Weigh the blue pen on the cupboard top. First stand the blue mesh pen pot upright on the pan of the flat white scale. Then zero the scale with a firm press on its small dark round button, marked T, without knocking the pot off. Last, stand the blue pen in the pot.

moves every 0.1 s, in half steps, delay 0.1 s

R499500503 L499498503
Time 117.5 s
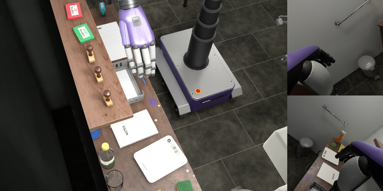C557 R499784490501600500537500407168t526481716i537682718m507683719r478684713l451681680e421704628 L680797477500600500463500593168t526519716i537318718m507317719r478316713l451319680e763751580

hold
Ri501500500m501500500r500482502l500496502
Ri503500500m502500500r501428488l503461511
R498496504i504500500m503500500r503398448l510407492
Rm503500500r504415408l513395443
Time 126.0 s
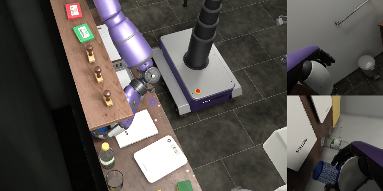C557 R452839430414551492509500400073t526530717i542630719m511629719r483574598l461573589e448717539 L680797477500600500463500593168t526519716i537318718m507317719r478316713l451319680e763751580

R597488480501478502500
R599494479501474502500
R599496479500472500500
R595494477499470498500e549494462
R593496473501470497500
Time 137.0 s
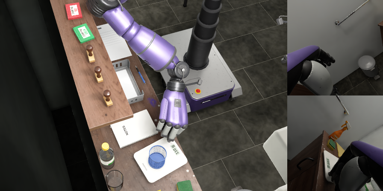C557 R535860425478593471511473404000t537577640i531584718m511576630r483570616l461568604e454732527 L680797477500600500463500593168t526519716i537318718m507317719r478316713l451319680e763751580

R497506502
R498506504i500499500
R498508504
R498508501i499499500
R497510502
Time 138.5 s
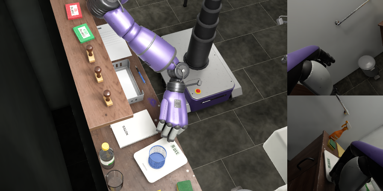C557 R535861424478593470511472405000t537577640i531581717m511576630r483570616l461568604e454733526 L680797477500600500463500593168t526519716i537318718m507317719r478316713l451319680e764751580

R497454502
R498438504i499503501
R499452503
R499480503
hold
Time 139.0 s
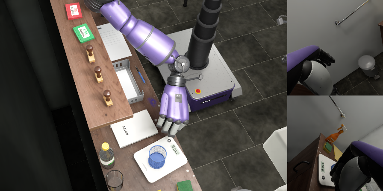C557 R535850425478593470511472405000t537577640i530584718m511576630r483570615l461568604e450729531 L681797477500600500463500593168t526519716i537318718m507317719r478316713l451319680e764751580

R497500499
hold
hold
R499496503
R499496503
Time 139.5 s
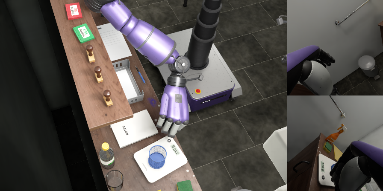C557 R535850425478593470511472405000t537577640i530584718m511576630r483570615l461568604e451729530 L681797477500600500463500593168t526519716i537318718m507317719r478316713l451319680e764751580

hold
hold
hold
hold
hold
R498492501 L499492503
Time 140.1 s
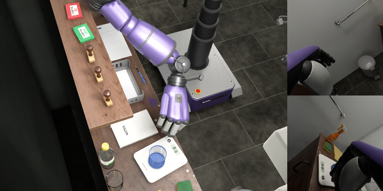C557 R535850425478593470511472405000t537577640i530584718m511576630r483570615l461568604e451729530 L681797477500600500463500593168t526519716i537318718m507317719r478316713l451319680e764751580

R498484501e526484480 L498484504e489518493
R498476504e527474479 L498476504e486518492
R499468503e527468479 L498470504e487506494
R498464504e527464479 L498466504e485498495
R497460502e527456479 L499462503e486492496
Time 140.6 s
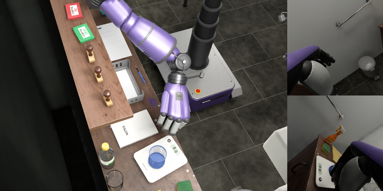C557 R535844425478593470511472405000t537577640i530584718m511576630r483570615l461568604e451725531 L680792477500600500463500593168t526519716i537318718m507317719r478316713l451319680e762752580

R498454501e528450481 L499454503e486484496
R498448504e527452482 L499448503e485482495
R498448504e525452483 L499450503e485482495
R499454503e527454479 L497454502e486480496
R498460504e531454477 L498458504e487478498
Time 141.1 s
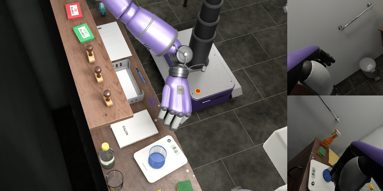C557 R535831424478593470511472405000t537577640i530584718m511576630r483570615l461568604e450713532 L681779477500600500463500593168t526519716i537318718m507317719r478316713l451319680e760745580

R498456504e529452478 L499456503e489476497
R498452504e529450478 L499454503e489476497
R498454504e529452478 L498456504e489476497
R498456501e531452477 L498456504e489474497
R498456501e529454478 L499458503e489476497
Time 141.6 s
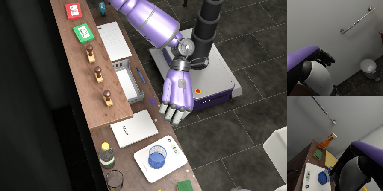C557 R535819425478593470511472405000t537577640i530584718m511576630r483570615l461568604e451700532 L680767477500600500463500593168t526519716i537318718m507317719r478316713l451319680e758736580

R497456502e529454478 L499458503e489476497
R498456504e529454478 L499456503e489474497
R498458504e529456478 L499456503e489474497
R497460502e531458477 L499460503e489476497
R497464502e530460476 L498466504e490478499
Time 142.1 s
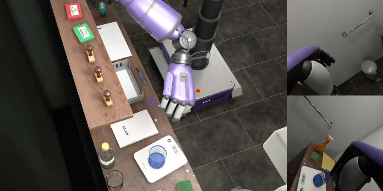C557 R535808425478593470511472405000t537577640i530584718m511576630r483570615l461568604e451689533 L681755477500600500463500593168t526519716i537318718m507317719r478316713l451319680e757727580

R498458504e530456476 L498460504e489476497
R498452504e531452477 L498452504e489472497
R498454504e531452477 L499452503e489470497
R497456502e531454477 L499456503e488472495
R498458501e531458477 L498460501e488476495
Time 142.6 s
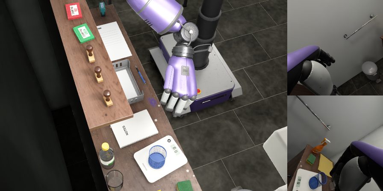C557 R535797425478593470511472405000t537577640i530584718m511576630r483570615l461568604e451677533 L681744477500600500463500593168t526519716i537318718m507317719r478316713l451319680e756719580

R498462501e530462476 L497466502e489478497
R498460504e531458475 L496462505e489476497
R498454504e531454475 L498454504e489472497
R498454504e531452477 L499452503e489470497
R498458504e531456475 L499458503e489474497
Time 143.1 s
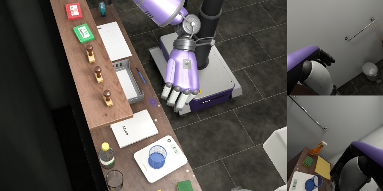C557 R535786425478593470511472405000t537577640i530584718m511576630r483570615l461568604e451666533 L681733477500600500463500593168t526519716i537318718m507317719r478316713l451319680e754710580

R497458502e531456475 L498460504e489474497
R497454502e531452475 L498456504e489470497
R498452504e531452475 L500452504e488470495
R498452504e531452475 L500450504e488470495
R498452504e531452475 L498452504e488470495
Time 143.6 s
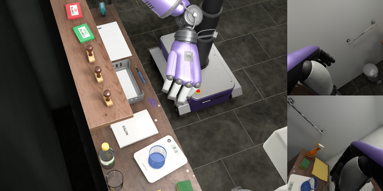C557 R535774425478593470511472405000t537577640i530584718m511576630r483570615l461568604e451654533 L681722477500600500463500593168t526519716i537318718m507317719r478316713l451319680e753701579

R497454502e531452475 L497454502e485472495
R497456502e533452474 L497456502e485474495
R497458502e533452474 L498458504e486474496
R498460504e535454473 L499462505e486476496
R498466504e536458470 L498468504e487480498
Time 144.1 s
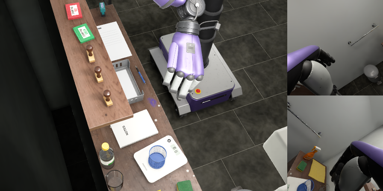C557 R535762424478593470511472405000t537577640i530584718m511576630r483570615l461568604e451642533 L681710477500600500463500593168t526519716i537318718m507317719r478316713l451319680e751693579

R498474504e534468471 L499474503e486490496
R497482502e533480474 L499480503e486498496
R497488502 L498490504e486508496
Le485508495
R498494504
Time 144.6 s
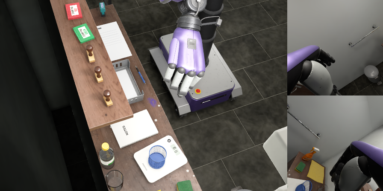C557 R535757424478593470511472405000t537577640i530584718m511576630r483570615l461568604e452635533 L681705477500600500463500593168t526519716i537318718m507317719r478316713l451319680e749690579

hold
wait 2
Rt500501507i499509503
Rt497494539i496536507
Rt494460571i496566506
Rt491419566i498580499l501500500
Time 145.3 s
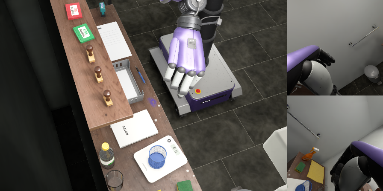C557 R535757425478593470511472405000t536578654i529595721m511576630r483570615l461568604e451635533 L681705477500600500463500593168t526519716i537318718m507317719r478316713l451319680e748691579

Rt493415533i499557495l502501500
Rt497450505i501528494
Rt499480497i500513496
Rt499492498
Ri500510497
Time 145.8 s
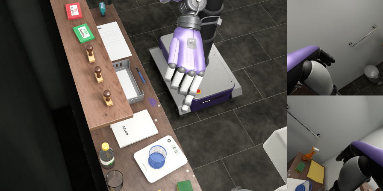C557 R535757425478593470511472405111t527486718i527672720m511576630r483570615l463568604e452635533 L681705477500600500463500593168t526519716i537318718m507317719r478316713l451319680e748691579

R496498505t500504501i500497500
R489504516501500495500t500512501i500487500
R478514529501500486500t500513501i500488500
R460524547499498475500t500511500e451536536
R449534560498498469500t500511500i500492500e438540553
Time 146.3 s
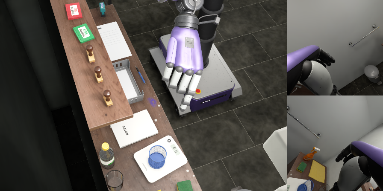C557 R534759427482594471510472405100t527494718i526665720m511576630r483570615l463569604e446638536 L681705477500600500463500593168t526519716i537318718m507317719r478316713l451319680e748690579

R455532557499498470500t500512500i500487500e446536550
R462526550500500477500t500511500i500488500e466528536
R464520542501502481500t500511500i500490500
R461518539502504483500t500510500i500488500e463566547
R461516537502504487500t500510500i500488500e472562540
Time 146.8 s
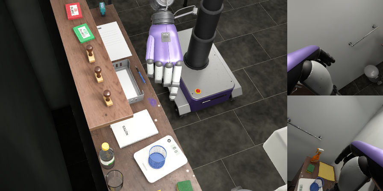C557 R527767440506595469505468405076t527511718i527651719m511576630r483570615l463569604e424657559 L681705477500600500463500593168t526519716i537318718m507317719r478316713l451319680e748690578

R468514533501502490500t500510500i500488500e491532519
R475510529501502490500t500510500i500488498e498510508
R484508528501502490500t500510500i500488492e499502503 L503498501
R487510529501500490500t500510500i501489486e501508502
R487514529501500490500t500510493i502489481e501524506
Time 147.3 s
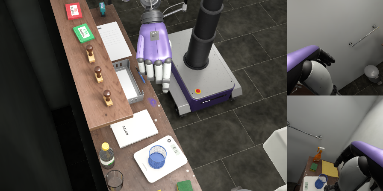C557 R522772447516594470500469405050t527527718i527629716m511576630r483570615l463569604e414685580 L681705477500600500463500593168t526519716i537318718m507317719r478316713l451319680e748690578

R487512529500500488500t500510487i502490487
R490514531500502488500t501509484i502490494
R486526539501504486500t499502494i501490499
R480536549501506481500t500503495i501488500e503542540
R473544557501506478500t502511493i500494500
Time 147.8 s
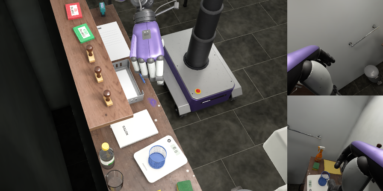C557 R518776454524592470495470405026t527541703i530612698m511576630r483570615l463569604e412701597 L681705477500600500463500593168t526519716i537318718m507317719r478316713l451319680e748690578

R469550565503512477500t503512492i501495499
R466560573505516476500t502510495i500497499
R471568577507520480500t500505499e526574575
R473574581509524483500t500505500e535576568
R478576578512530486500t500505500i501499500m499500500e544582560
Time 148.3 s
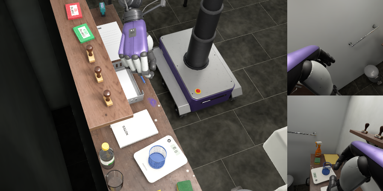C557 R510791471538587468478475406010t529554695i531604698m511576630r483570615l463569604e416718628 L680705477500600500463500593168t526519716i537318718m507317719r478316713l451319680e748690578

R485576576516532491500t500504500e552586546
R491572568517534497500t500504500e554586521
R497566558517534502500t500500499i500498499m499500499r500500499l500500499
R501562548519532505500t500502500i500499500m499500500r499500500l500499500
R505558544521530508500t500501499i500498499m500500499r500500499l500500499
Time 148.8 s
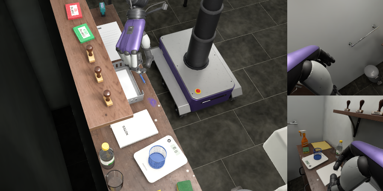C557 R504810490534588466448487416004t529560696i532604698m510576630r483570615l463569604e431739652 L681705477500600500463500593168t526519716i537318718m507317719r478316713l451319680e748690578

R507554540522530510500t500499500i500501500m500500501r500500501l501500500e552580439
R508552537522530510500t500501500m499500501e555580431
R509552534522530510500e562582429
R509552534522530510500i501500501e569580427
R506552534522528510500m499500500
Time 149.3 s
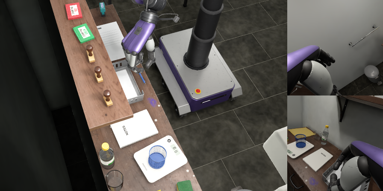C557 R503825501517595473424495435003t529560695i532604698m509576630r483570616l463568604e447758650 L681705477500600500463500593168t526519716i537318718m507317719r478316713l451319680e748690579

R506552534524528509500i501500500
R506556534523530507500
R508560533521530508500i501500500e586568429
R508574530519528509500e581560432
R507588524517522509500e574550440
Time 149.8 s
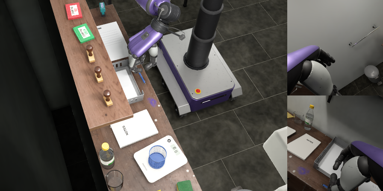C557 R502841512503599487409498459002t529561695i534604698m508576630r483570616l463568604e466774643 L681705477500600500463500593168t526519716i537318718m507317719r478316713l451319680e748690579

R505588516512514505500i499500500e560538453
R502574511506508503500e543526463
R501554506
R502536503502500499500
R501518502
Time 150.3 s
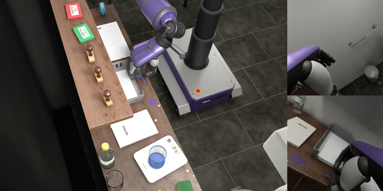C557 R502863516497600496404496471002t529561695i533604698m508576630r483570616l463568604e477781639 L681705477500600500463500593168t526519716i537318718m507317719r478316713l451319680e748690579

hold
hold
hold
hold
hold
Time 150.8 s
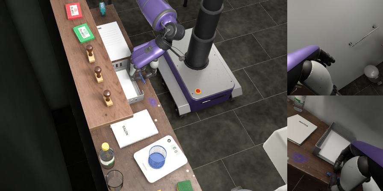C557 R502865516497600496404497471002t529561695i533604698m508576630r483570616l463568604e478781639 L681705477500600500463500593168t526519716i537318718m507317719r478316713l451319680e748690578

R498500501
R500502500
R500502500
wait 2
R499500503
R501504502
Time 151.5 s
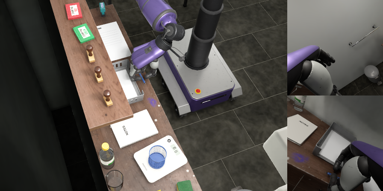C557 R502865516498600496404497471002t529561695i533604698m508576630r483570616l463568604e478781638 L681705477500600500463500593168t526519716i537318718m507317719r478316713l451319680e748690578

R500508500
R502510499497500499500
R502510499
R499510503
R499508503
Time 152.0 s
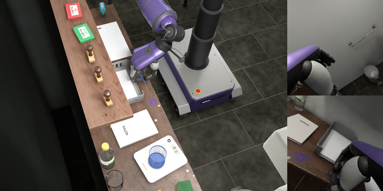C557 R503868515498600496404497471002t529561695i533604698m508576630r483570616l463568604e479781638 L681705477500600500463500593168t526519716i537318718m507317719r478316713l451319680e748690578

R499508503
R499506503
R501506502i501500500
R501504502
R499504503
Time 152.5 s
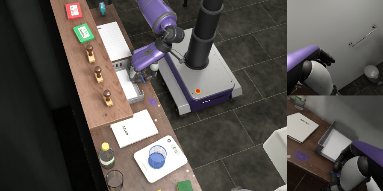C557 R503870515498600495404497471002t529561695i534604698m508576630r483570616l463568604e479782639 L681705477500600500463500593168t526519716i537318718m507317719r478316713l451319680e748690578

R499504503i499500500
R499504503
R499504503
R499498503i499500500 L500498504
hold
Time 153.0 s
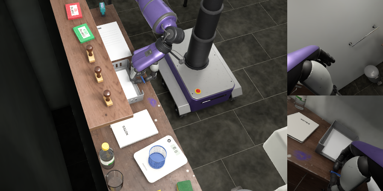C557 R503871515497600495404496471002t529561695i533604698m508576630r483570616l463568604e480782639 L681705477500600500463500593168t526519716i537318718m507317719r478316713l451319680e748690578

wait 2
Ri501500500
hold
Ri500499500
Rt500504500i499495500
R498496501m501501500
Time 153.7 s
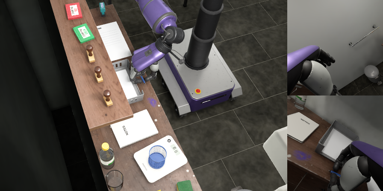C557 R503871515498600495404497471002t529561695i533603698m508576630r483570616l463568604e480782639 L681705477500600500463500593168t526519716i537318718m507317719r478316713l451319680e748691579

Rt500504500i500495500
R499498503t500503500i501495499
Ri501495500m499500501
Rt500503500i501495500
Rt500499500i499500500m500500501
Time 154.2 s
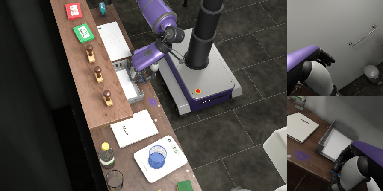C557 R503870515498600495404497471000t530566696i534596699m509576630r483570616l463568604e480782639 L681705477500600500463500593168t526519716i537318718m507317719r478316713l451319680e748691579

Rt500502499i499497498m501500498r500501498l500500499
Rm501500495r500501496l500501497
Rt501504499i500496498m501500495r500500495l500501496
Rt500504499i500496498m501500495r500501495l501501496
Ri500495498m501500495r500501496l501501496
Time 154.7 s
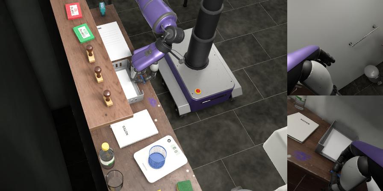C557 R503870515498600495404497471000t530567695i533596698m510576625r483570611l462569601e480782639 L681705477500600500463500593168t526519716i537318718m507317719r478316713l451319680e748691579

Rt500505498m501500495r499501496l501501496
R499494503i500494497m501501496r499501496
R499486503t500506498i500493497m500501496r499501496l500500497
R498480501t501506498i501492496m500501497r500502497l500500498
R498478501t501507498m500500497r500502497l500501498
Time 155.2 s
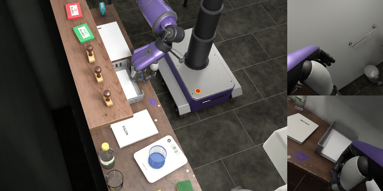C557 R503869515498600495404497471000t529567695i531596699m511577618r482572605l462571595e480782639 L681705477500600500463500593168t526519716i537318718m507317719r478316713l451319680e748691579

R499474503t501508497i502491495m500500497r500502497l501501498
R499464503
R499448494497500499500t501509497i502489494m500501497r500501498l501501498e500504468
R500432479494498497500m500501497r499501498l500501498e497502463
R500430453486498492500e500504461
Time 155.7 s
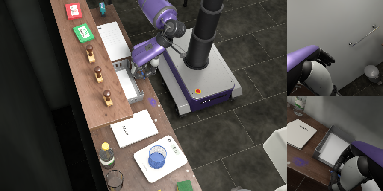C557 R503858514499600493404497471000t529568695i532596699m511578614r483574602l462572592e478781639 L681705477500600500463500593168t526519716i537318718m507317719r478316713l451319680e748690579

R501442430479500487500t501510496i502488493m500500498r499501497l500500498e505508458
R501456416475500485500e510510454
R502460408472500484500e511508456
R504460407470500485500m500501498l501501499e512508458
R503462410469500486500e513508460
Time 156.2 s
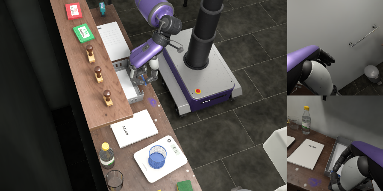C557 R505844491511596473404503471000t529568695i531596699m511578611r482574599l461573590e476781635 L681705477500600500463500593168t526519716i537318718m507317719r478316713l451319680e748691579

R503462410468500484500e514510461
R502462408468500484500e517510462
R503462410468500484500e519510461
R503462410468500484500e522512459
R503462410468500484500e525514455
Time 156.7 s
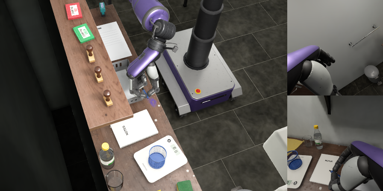C557 R507833464525583450406510469000t529568695i531596699m511579609r482575598l461574589e477781629 L681705477500600500463500593168t526519716i537318718m507317719r478316713l451319680e748691579

R503464410466502485500e530514452
R505464409466502485500e535514449
R505464409468502484500e539516444
R502464408468502484500e546516440
R502466408469502483500t500510497i503487493r500501499e551516437
